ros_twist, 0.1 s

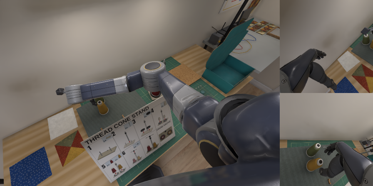R 537 50 159, 0 0 -100, 86 -50 0, 56, tips 15 11 124, 24 82 126, 6 82 125, -10 41 66, -21 39 60. L 443 381 370, 0 0 -100, -100 0 0, 96, tips 15 12 123, 21 -106 124, 4 -106 125, -13 -107 122, -28 -104 102. Base. Head -23 54. Camera 101 -26 736, 54 -23 -81, -39 -92 0

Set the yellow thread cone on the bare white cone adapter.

right_twist: {linear: {x: 0.007, y: 0.002, z: -0.026}, angular: {x: 0.00, y: 0.00, z: 0.00}}
right_gripper: {position: 0.056}
right_thumb: {thumb_x: 0.000, thumb_y: 0.000, thumb_z: 0.000}
right_index: {index_x: 0.000, index_y: 0.000, index_z: 0.000}
right_middle: {middle_x: 0.000, middle_y: 0.000, middle_z: 0.000}
right_ring: {ring_x: 0.000, ring_y: 0.000, ring_z: 0.000}
right_little: {little_x: 0.000, little_y: 0.000, little_z: 0.000}
left_twist: {linear: {x: 0.000, y: 0.000, z: 0.000}, angular: {x: 0.00, y: 0.00, z: 0.00}}
left_gripper: {position: 0.096}
left_thumb: {thumb_x: 0.000, thumb_y: 0.000, thumb_z: 0.000}
left_index: {index_x: 0.000, index_y: 0.000, index_z: 0.000}
left_middle: {middle_x: 0.000, middle_y: 0.000, middle_z: 0.000}
left_ring: {ring_x: 0.000, ring_y: 0.000, ring_z: 0.000}
left_little: {little_x: 0.000, little_y: 0.000, little_z: 0.000}
cmd_vel: {linear: {x: 0.000, y: 0.000}, angular: {z: 0.00}}
head: {pan: 0.00, tilt: 0.00}
